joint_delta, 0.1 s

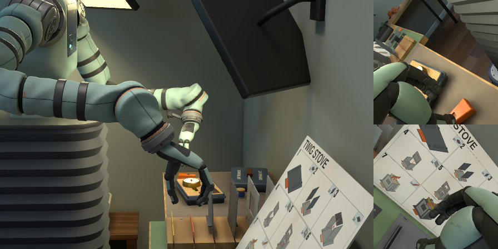R joints -21 69 15 98 84 -56 17, 350 -565 188, 0 0 -100, 100 -9 0, 33, tips 12 17 104, 18 62 105, 3 62 105. L joints 19 20 -18 87 95 -108 -44, 383 140 62, 0 0 -100, 19 98 0, 34, tips 13 -16 104, 18 -62 105, 4 -63 105. Torso joints 358. Camera 286 -1657 568, 5 98 -21, 100 -5 1

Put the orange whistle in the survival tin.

R500500500500500500500501t500500500i500500500m500500500 L500499500496498502497500t500500500i500500500m500501500
